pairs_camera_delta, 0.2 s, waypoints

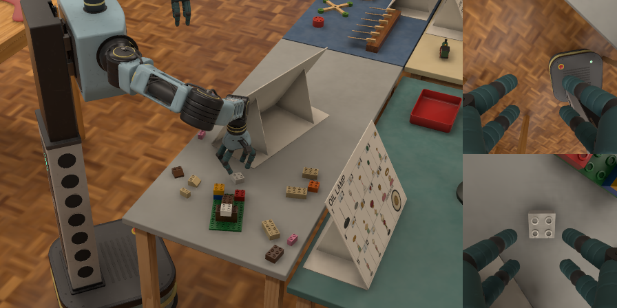R 15 33 2208, 0 79 61, -90 26 -35, 44, tips 19 -30 131, 19 30 131, -19 30 131, -19 -30 131. L -175 -476 2439, -1 79 62, 19 61 -77, 44, tips 18 30 131, 19 -30 131, -19 -30 131, -19 30 131. Base. Camera 1429, 1 -79 -61

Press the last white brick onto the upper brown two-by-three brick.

R: position x=-2 y=+18 z=+13 rotation rx=+0.4 ry=-0.4 rz=+0.0 index index_x=+0 index_y=+0 index_z=+0 middle middle_x=+0 middle_y=+0 middle_z=+0 ring ring_x=+0 ring_y=+1 ring_z=+0 | L: position x=+0 y=+0 z=+0 grip=+1 index index_x=+0 index_y=+0 index_z=+0 middle middle_x=+0 middle_y=+0 middle_z=+0 ring ring_x=+0 ring_y=+0 ring_z=+0 | base forward=+0 left=+0 turn_left=+0.0
